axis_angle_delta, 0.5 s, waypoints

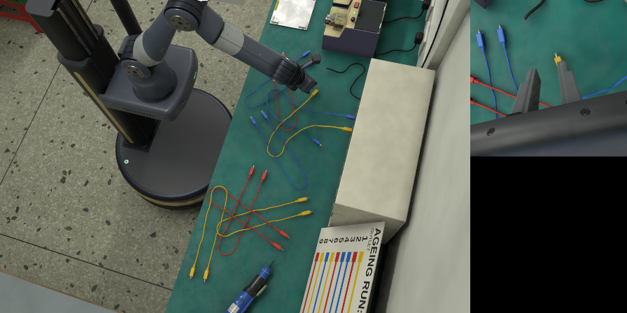R 595 111 846, 28 42 -86, 84 -54 1, 25. Base. Camera 754 -693 2248, -21 32 -92, 95 30 -11

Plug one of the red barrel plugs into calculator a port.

position: -7.2 6.8 -1.7; rotation: 0.12 0.00 0.99 33.1
base: 0.0 0.0 0.0
